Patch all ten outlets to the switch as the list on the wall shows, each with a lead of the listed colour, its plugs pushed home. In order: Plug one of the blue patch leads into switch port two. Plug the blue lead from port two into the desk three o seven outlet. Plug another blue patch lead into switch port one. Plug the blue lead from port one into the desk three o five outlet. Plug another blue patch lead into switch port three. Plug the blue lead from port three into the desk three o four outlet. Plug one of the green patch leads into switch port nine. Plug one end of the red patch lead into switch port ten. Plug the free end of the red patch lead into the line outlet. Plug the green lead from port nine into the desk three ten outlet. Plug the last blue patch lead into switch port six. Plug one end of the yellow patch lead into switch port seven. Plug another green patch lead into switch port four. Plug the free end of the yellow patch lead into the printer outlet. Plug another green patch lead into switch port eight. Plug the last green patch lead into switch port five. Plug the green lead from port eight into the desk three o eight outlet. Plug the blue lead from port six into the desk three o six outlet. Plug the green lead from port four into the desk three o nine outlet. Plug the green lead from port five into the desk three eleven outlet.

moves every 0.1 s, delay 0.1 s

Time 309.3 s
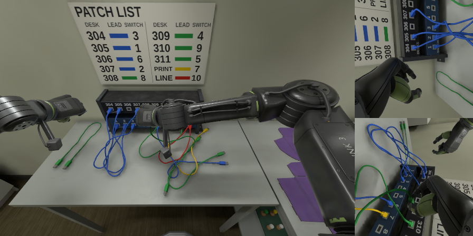C542 R472598349502568573400500503001t515536624i516559625m507545563r490543556l478542551e569549311 L395586344444571542440500420016t515475624i515432625m506456574r490460566l478461559e367551242 E500542

R487533508501495501500
R475522505500496501500e475516505
R466513502e466507504
R462505500
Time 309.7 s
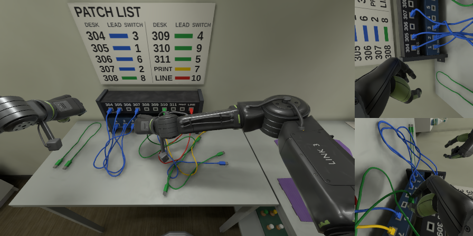C542 R459610352498568573400500497001t515536624i516559625m507545563r490543556l478542551e560556312 L395586344444571542440500420016t515475624i515432625m506456574r490460566l478461559e367551241 E500542

R468505501
R480508506
R493513510
R504515512
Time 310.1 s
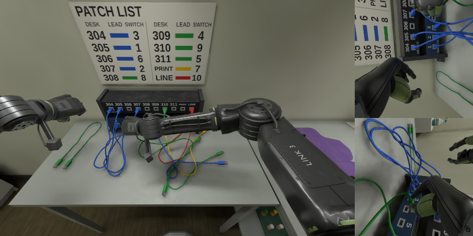C542 R452614355498568573400500498001t515536624i516559625m507545563r490543556l478542551e550560312 L395586344444571542440500420016t515475624i515432625m506456574r490460566l478461559e368551242 E500542

R508513509t502519493
hold
hold
hold
